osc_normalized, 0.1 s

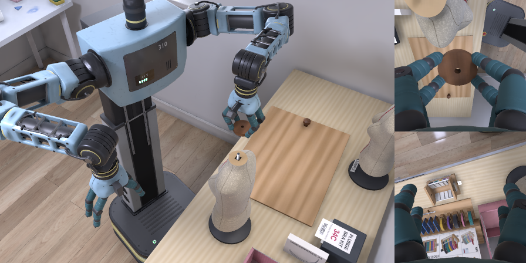R 409 -347 1185, 0 0 -100, 0 100 0, 112, tips 19 -66 131, 19 66 131, -19 66 131, -19 -66 131. L 446 67 1202, -1 1 -100, -96 -27 0, 35, tips 19 21 130, 19 -30 131, -19 -29 131, -19 23 131. Base. Camera 924 -525 1996, -51 45 -74, 66 75 0

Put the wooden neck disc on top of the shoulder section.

[0.000, -0.002, -0.001, 0.000, 0.000, 0.000, -1.00, 0.000, 0.000, 0.000, 0.000, 0.000, 0.000, 0.000, 0.000, 0.000, 0.000, 0.000, 0.000, 0.078, -0.097, 0.025, 0.000, 0.000, 0.000, 0.63, 0.000, 0.000, 0.000, 0.000, 0.000, 0.000, 0.000, 0.000, 0.000, 0.000, 0.000, 0.000, 0.000, 0.000, 0.000]
